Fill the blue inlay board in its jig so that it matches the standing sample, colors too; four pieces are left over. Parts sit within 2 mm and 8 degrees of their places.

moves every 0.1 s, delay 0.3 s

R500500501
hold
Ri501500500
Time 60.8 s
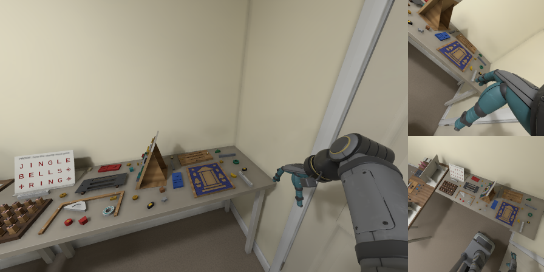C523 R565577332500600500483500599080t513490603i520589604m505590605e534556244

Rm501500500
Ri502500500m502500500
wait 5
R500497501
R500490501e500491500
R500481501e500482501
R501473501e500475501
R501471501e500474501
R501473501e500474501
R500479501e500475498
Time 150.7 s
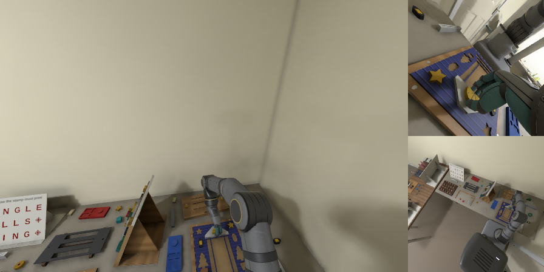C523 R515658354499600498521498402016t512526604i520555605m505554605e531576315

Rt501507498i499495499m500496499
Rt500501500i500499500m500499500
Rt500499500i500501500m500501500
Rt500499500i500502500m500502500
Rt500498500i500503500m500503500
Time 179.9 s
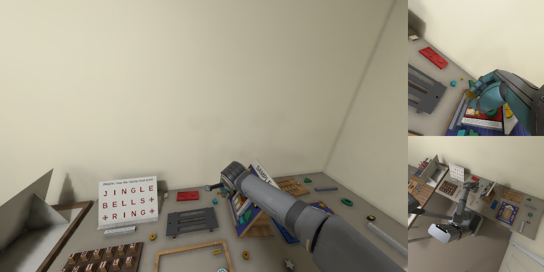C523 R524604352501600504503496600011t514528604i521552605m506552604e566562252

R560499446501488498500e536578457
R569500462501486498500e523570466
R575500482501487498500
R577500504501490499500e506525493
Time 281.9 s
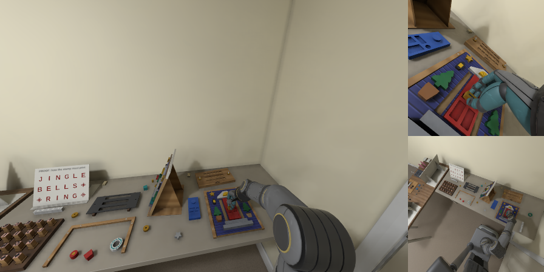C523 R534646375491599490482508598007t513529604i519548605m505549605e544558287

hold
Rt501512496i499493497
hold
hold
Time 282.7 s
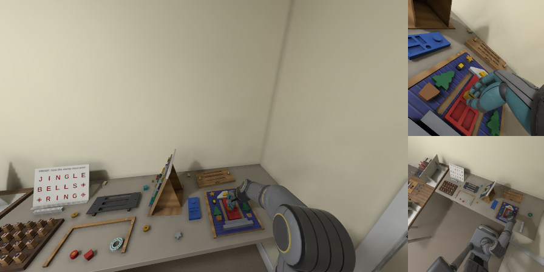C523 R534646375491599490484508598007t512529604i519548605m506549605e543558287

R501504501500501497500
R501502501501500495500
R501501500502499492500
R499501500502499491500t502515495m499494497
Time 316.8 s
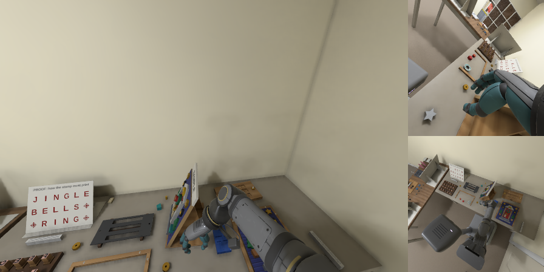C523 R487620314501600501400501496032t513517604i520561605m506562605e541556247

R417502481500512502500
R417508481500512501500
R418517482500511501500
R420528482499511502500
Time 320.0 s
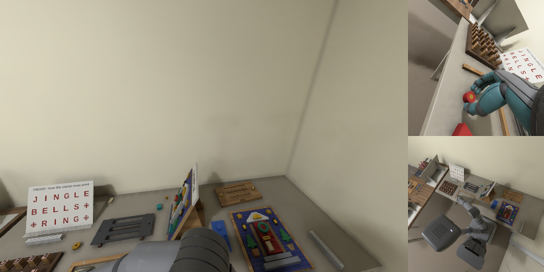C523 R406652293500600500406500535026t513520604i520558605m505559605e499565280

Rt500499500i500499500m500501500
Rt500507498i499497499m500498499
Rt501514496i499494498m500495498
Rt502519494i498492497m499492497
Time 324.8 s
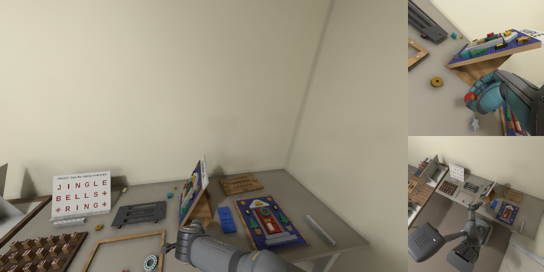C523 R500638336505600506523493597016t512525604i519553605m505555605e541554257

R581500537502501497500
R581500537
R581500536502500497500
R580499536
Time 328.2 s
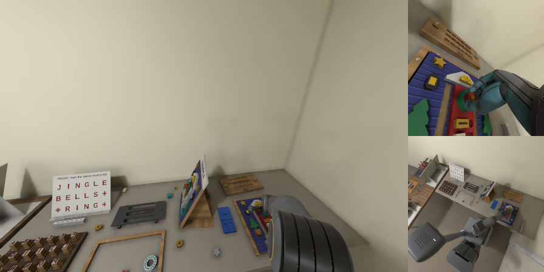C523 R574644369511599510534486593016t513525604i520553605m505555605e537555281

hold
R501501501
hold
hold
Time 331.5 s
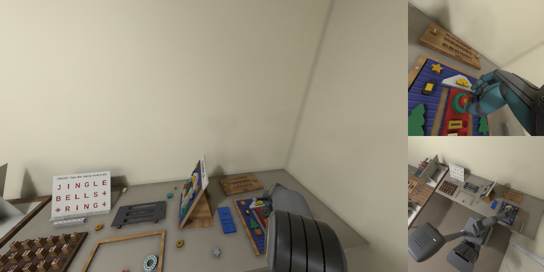C523 R574638369500600503535498594030t513518604i520561605m505561605e536555281

R442468469499498500500e521502442
R436479464500498499500e517506447
R432489461499497499500
R432496458499491499500
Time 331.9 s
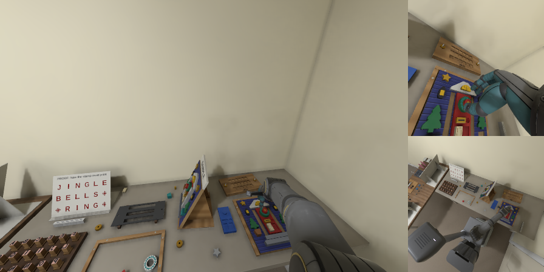C523 R560624363499600502533498594029t513518604i520560605m505561605e541553261

R433499457499479500500
R434500456499469500500
R434500456498463501500e539520478
R431500459498462500500e542517495
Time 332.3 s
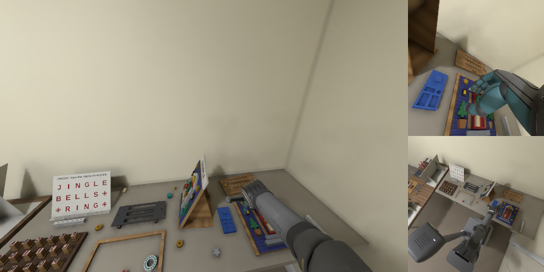C523 R540620351500600502529498596029t513518604i520560605m505561605e545556249

R428500465498463500500e535509511
R426500478498466500500
R424500494498471501500
R424507511499476501500
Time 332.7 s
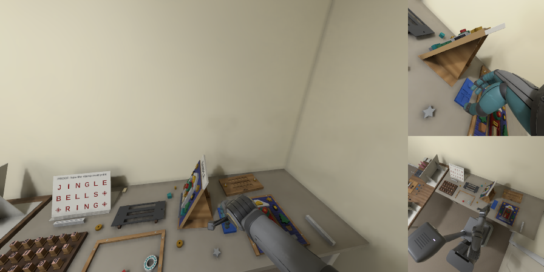C523 R517620336500600502491498600029t513518604i520560605m505561605e556562240

R425518526499482501500
R432530535500487500500
R440537539500492501500
R453537535501495501500
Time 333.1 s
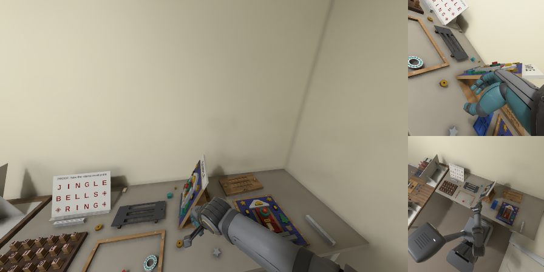C523 R492620332500600500456500590029t513518604i520560605m505561605e556558252

R466533528
R480524518
R490514510
hold
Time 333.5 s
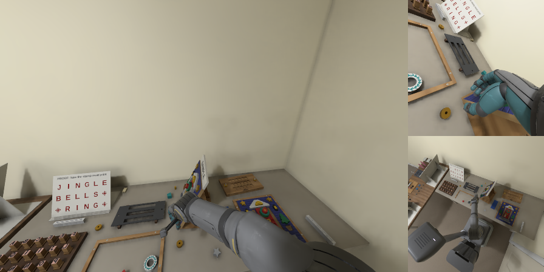C523 R469633345501600499445501584029t513518604i520560605m505561605e530553271

hold
R501500501500499500500
hold
hold
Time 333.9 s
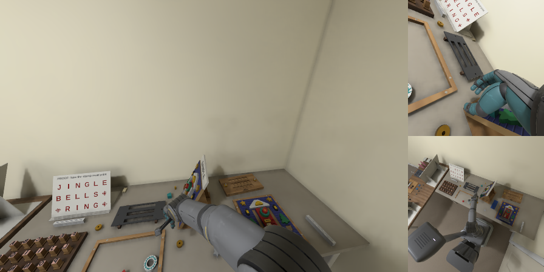C523 R465637348500600500445500584029t513518604i520560605m505561605e525554273

hold
hold
B501503500
B502510500
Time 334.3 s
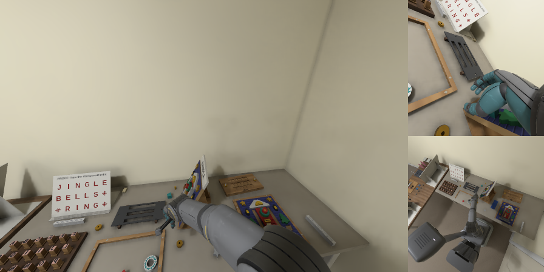C523 R465637348500600500444500583029t513518604i520560605m505561605e525554273

B505522500
B508534500
B511544500
B512553500
B514560500
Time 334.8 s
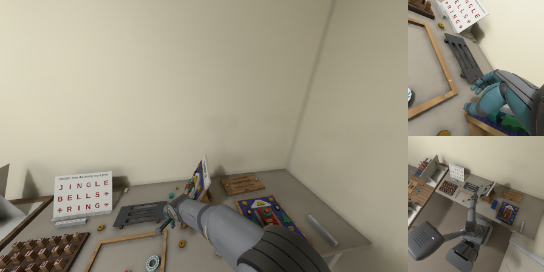C523 R465637348500600500444500583029t513518604i520560605m505561605e524554273

B515565500
B516567500
B516567500
B515565500
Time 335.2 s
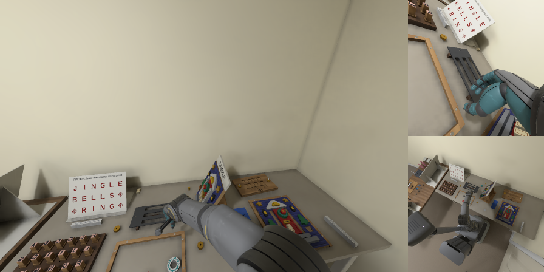C523 R465637348500600500444500583029t513518604i520560605m505561605e521554274

B514561500
B513555500
B511546500
B508536500
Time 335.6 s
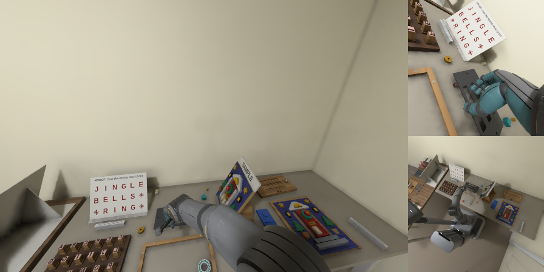C523 R465637348500600500444500583029t513518604i520560605m505561605e522554273

B505524500
B503513500
hold
hold
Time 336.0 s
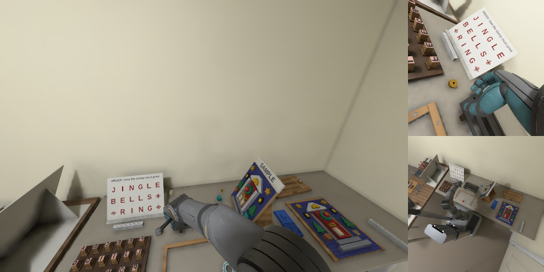C523 R465637348500600500444500583029t513518604i520560605m505561605e525554273

hold
hold
R503500506501497499500
R508500513502494498500
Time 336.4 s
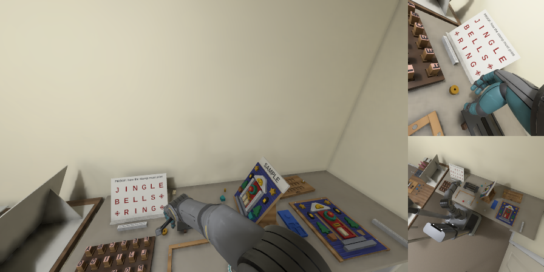C523 R465637348500600500444500583029t513518604i520560605m505561605e525554273

R514500524503488496500
R518500534504483494500
R521499544507478493500
R521500550509474492500
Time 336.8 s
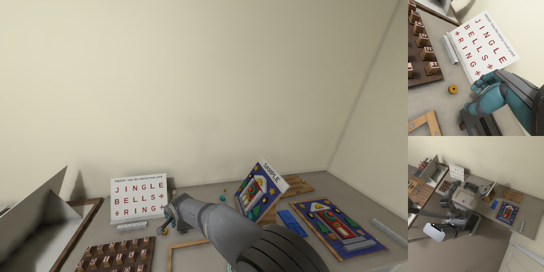C523 R466637351502600501441500581029t513518604i520560605m505561605e524554275

R517500555511470492500
R511500555512469493500
R502500547511473495500
R496500537509478496500
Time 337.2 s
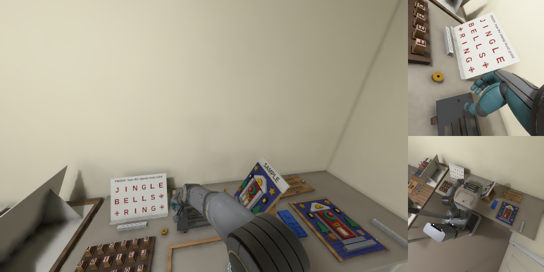C523 R472637363508599509425500566029t513518604i520560605m505561605e522556281

R492500530508482497500
R490500528508483498500
R487500527508484499500
R484500525507484499500
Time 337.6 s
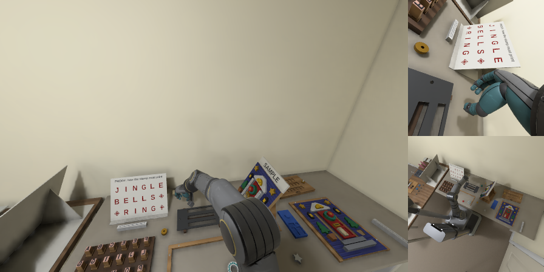C523 R474637382510596525406500535029t513518604i520560605m505561605e520563297

R482500524507484499500
R481500524507484499500
R476501527509482500500
R472503529509481500500
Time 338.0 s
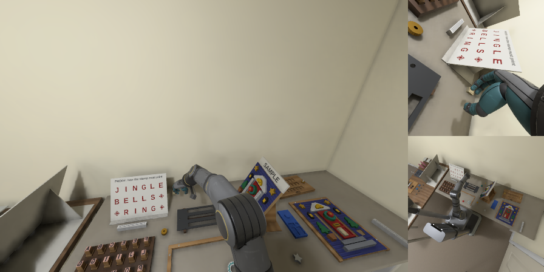C523 R469638391506594535401500516029t513518604i520560605m505561605e519570305

R474510526508484501500
R481516519506488501500
R490514510
R496508504
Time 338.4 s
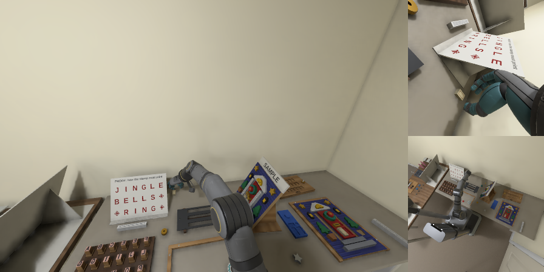C523 R460638401498590544400500494029t513518604i520560605m505561605e516581315

hold
hold
hold
hold
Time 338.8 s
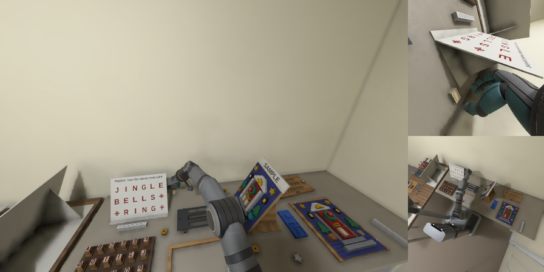C523 R456642405494588547401500487029t513518604i520560605m505561605e515586318

hold
R500508502
R500516503
R500523503
R501523501
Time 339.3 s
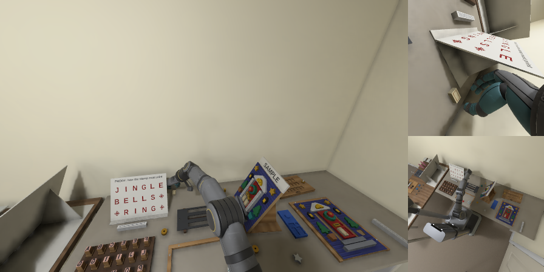C523 R456643405494588547401500487029t513518604i520560605m505561605e515586318

R501520500
R500514500t500502500i500498500m500498500
R500508500t500507500i500495500m500492500
R500504500t500509500m500490500
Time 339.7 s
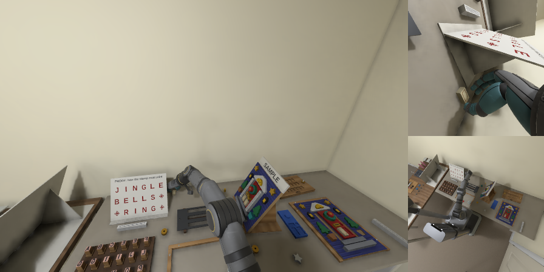C523 R456650405494588547401500487029t513518604i520560605m505561605e515589320

Rt500504500i500495500m500496500
R501500500t500503500i500495500m500496500
Rt500499500i500499500m500499500
Rt501505499i500499499m500497499
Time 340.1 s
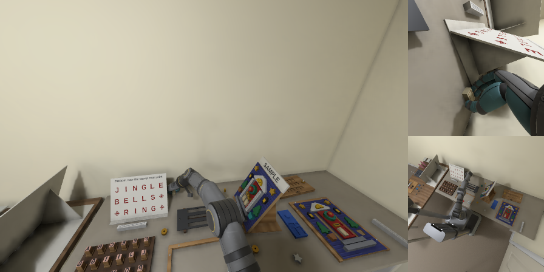C523 R456653405494588547401500487016t513525604i520555605m505553605e515591320

Rt501510497i499497498m500496498
Rt501511497i499496499
Rt501510497i499495499m500495499
R501500499500499500500t501505499i500496500m500497500
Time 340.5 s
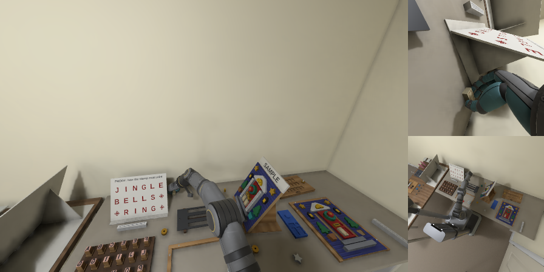C523 R456653405494588547401500487014t513526604i520554605m505552605e515591320

R502500497500495500500i500496499
R503500494500489500500t501507499m500497499
R503500492500485500500t501508497i499495498
R503500491500483500500t501510497m500496498
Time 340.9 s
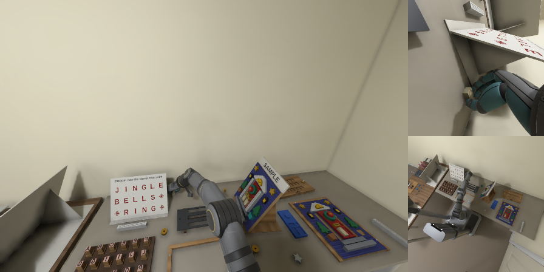C523 R456653405493588547401500485013t513527604i520554605m505551605e515590320

R503500491500483500500
R504500492500485500500t501511497i499494498m500495498
R503500494500489500500
hold
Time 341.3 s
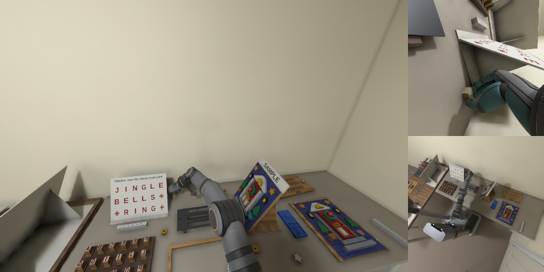C523 R456653402484588546406500467012t513527604i520553605m505551605e517593322

hold
hold
Rt501508498i500495499m500496499
Rt500503500i500498500m500499500
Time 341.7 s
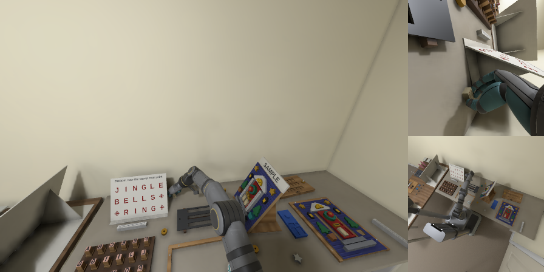C523 R457653401480588544409500458012t513527604i520553605m505551605e518594323

Rt500499500i500501500m500501500
Rt500499500m500502500
Rt500498500i500502500m500503500
Rt500498500i500503500m500503500
Rt500495500i500506500m500508500
R500499500t500494500i500504500
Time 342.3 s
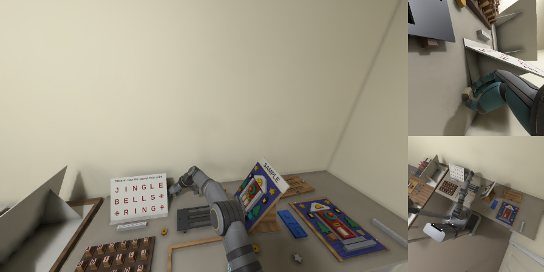C523 R457653401480588544409500458015t512525604i520554605m505552605e518594323

Rt500496500
Ri500501500
Rt501499500
hold
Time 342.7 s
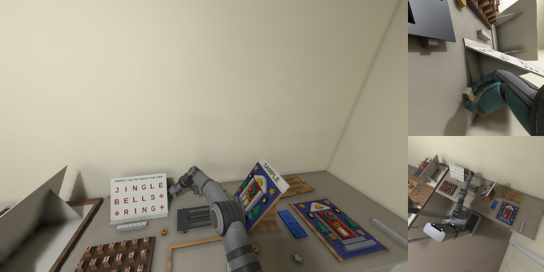C523 R457653401480588544409500458026t512520604i520559605m505559605e518594323

R501497500
R501489500
R501480500
R500474500
R500473500
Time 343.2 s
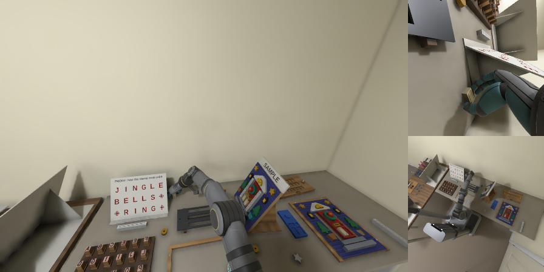C523 R457652401480588544409500458028t513519604i520560605m505560605e518594323

R500481500
hold
R501498499
hold
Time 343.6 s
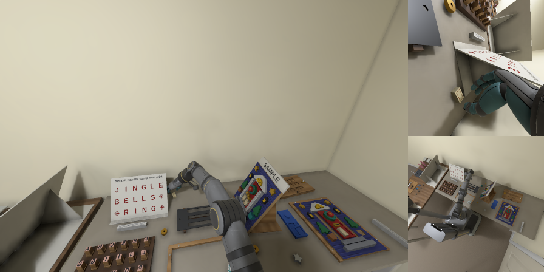C523 R457644401480588544409500458028t513519604i520560605m505560605e518591322

hold
R500499500
hold
hold
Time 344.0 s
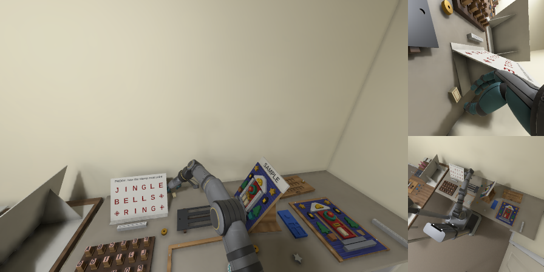C523 R456643400480588544409500458028t513519604i520560605m505560605e518591321

R503489499499504500500
R506479499498509499500t500497500i500503500m500503500e498482490
R511479498496517499500t500494500i500506500m500506500
R513488498493523498500
R511495500486527497500t500496500
R506498503480528497500
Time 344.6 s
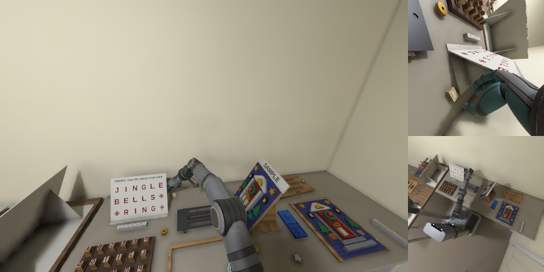C523 R458638400485589544406500467033t513517604i520563605m506563605e518586319

R501499504480531499500
R498499504485534501500
R496498503489538502500
R496498503491539503500
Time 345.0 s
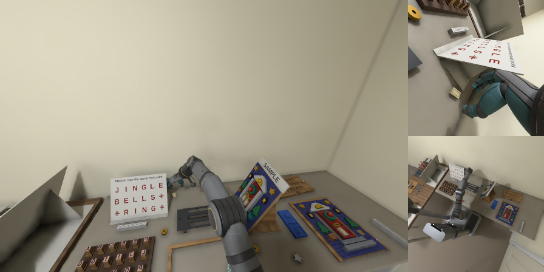C523 R461637400498595531400500495040t513513604i520566605m506566605e516584317

R497499503492540503500
R497499503493539504500
R498499503493539505500
R498499503494539506500
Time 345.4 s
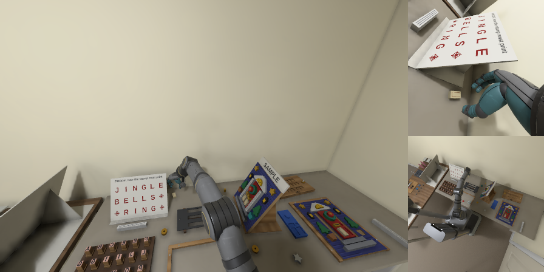C523 R460638401507599514410500544040t513513604i520566605m506566605e510582313

R499502502495537506500
R499506502497532506500
R500513501498525505500
R500518501499517503500
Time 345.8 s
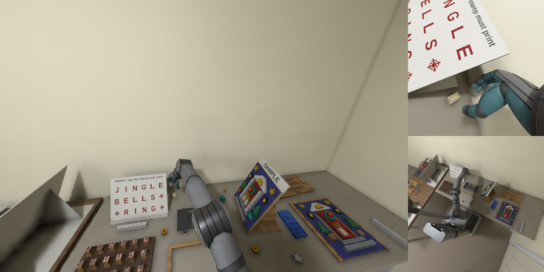C523 R459638401504600503440500580040t513513604i520566605m506566605e504581309

R500515500499510501500
hold
R501502500
hold
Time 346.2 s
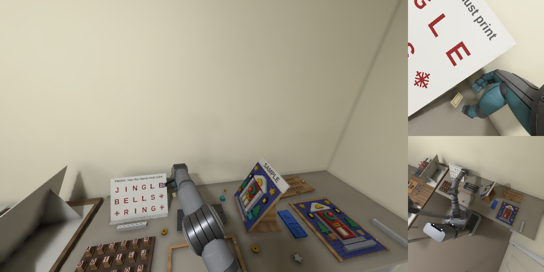C523 R459643402500600500461500592040t513513604i520566605m506566605e500582307

hold
hold
R496507498
R493515496500500501500
R493521496
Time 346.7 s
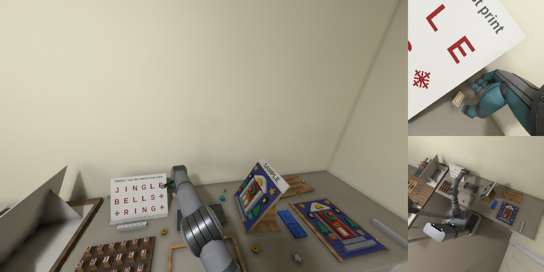C523 R459644402500600500462500592040t513513604i520566605m506566605e499583306

R497521498
R500518499
R501514500t500503500i500497500m500498500
R501508500t500506500i500495500m500495500
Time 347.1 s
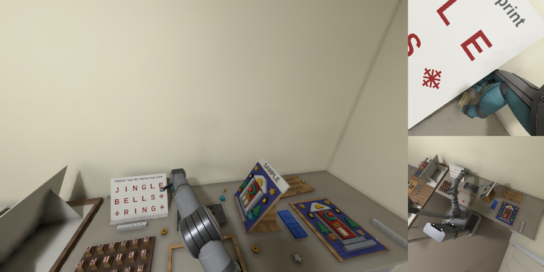C523 R457649401500600500462500592040t513513604i520566605m506566605e498584306

R501504500i500495500
Rt500505500i500495500m500496500
Rt500499500i500499500m500500501
R501500501t500506499i500497499m500497499
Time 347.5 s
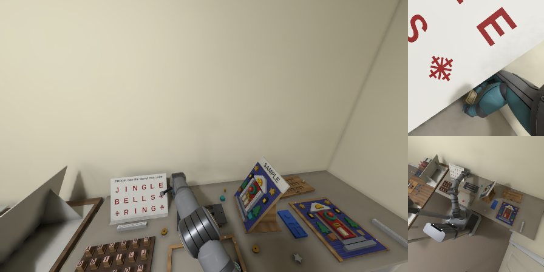C523 R457653400500600500462500592032t513517604i520562605m505562605e498585307

Rt501514497i499494499m500494498
Rt501519495i499491498m500492497
Rt501517496
Rt501517496i499490498m499491498
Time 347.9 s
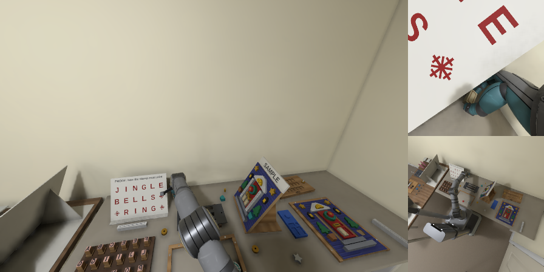C523 R457653401500600500462500592028t513519604i520560605m506561605e498586307

hold
hold
hold
R501500499t502515496i499492498m500493498
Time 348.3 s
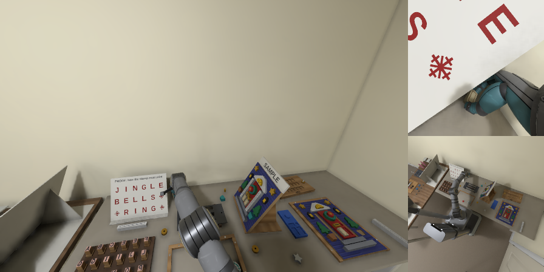C523 R457653401500600500462500592027t513520604i520560605m505560605e498586307

Rt502514496i499493498m500494498
Rt501512497i499493499
hold
Rt501513497
hold
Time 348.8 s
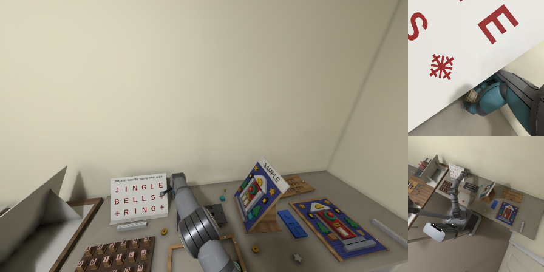C523 R457653400500600500462500592027t513520604i520560605m505560605e498585307

R501492500e498499497
R501479500
R501464500t501512497m500495498
R501454500t501511497i500494498
R501459500
R501474500m500495499
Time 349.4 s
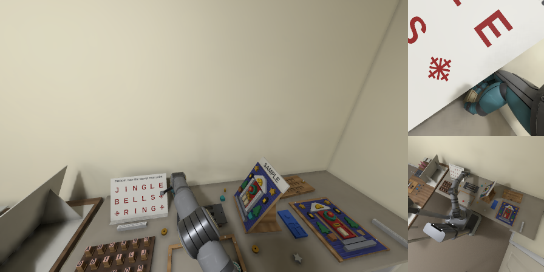C523 R457650400500600500462500592027t513520604i520560606m505560605e498584306

Rt501515496i499492498m500493498
Rt501518495i499491498
Rm499492497
Rt502518495
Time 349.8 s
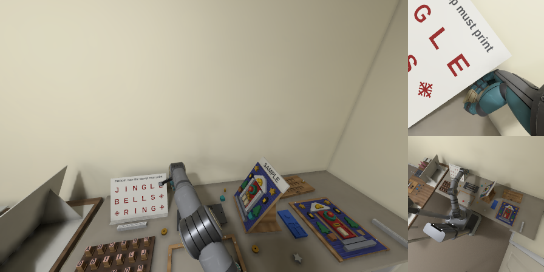C523 R457638400500600500462500592027t513520604i520559605m506560605e499581305

B500497500
B500486500
B500470500
B500455500
